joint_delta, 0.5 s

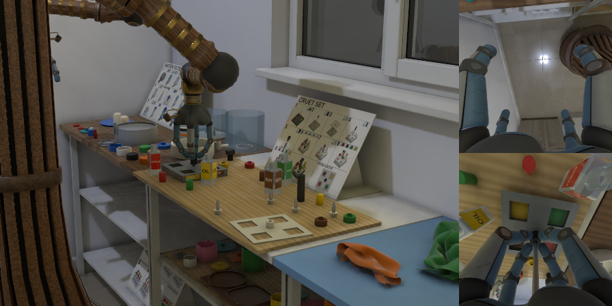R joints 28 48 -104 99 46 -85 24, 503 41 86, 0 0 -100, 58 82 0, 24, tips 0 -22 178, 21 0 179, 0 22 179, -22 0 179. L joints 21 68 101 131 -66 -97 -21, 111 655 309, 0 0 -100, 66 -75 0, 195, tips 0 110 179, 110 0 179, 0 -110 179, -110 0 179. Torso joints 560. Base. Camera -548 -2062 698, 48 84 -25, 87 -49 0

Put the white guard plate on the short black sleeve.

R500500500500500500500523t500489500i511500500m500511500r489500500 B500500500
